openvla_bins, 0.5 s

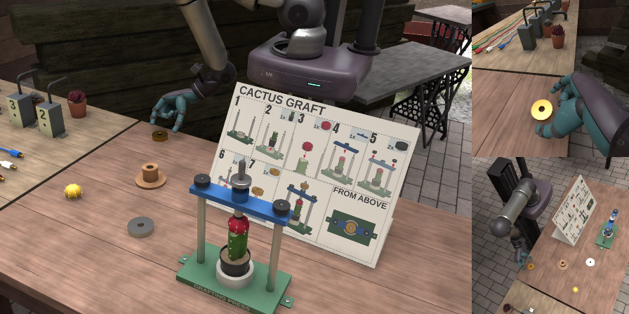R -217 -97 1318, -37 92 -9, -86 -30 41, 47, tips 15 4 124, 15 89 125, 6 43 74, -10 40 66, -22 39 60. Base. Camera 1479, 5 -85 -52

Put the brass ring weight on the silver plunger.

123 140 128 128 128 128 124 128 128 128 128 128 128 128 128 128 128 128 128 128 128 128 128 128 128
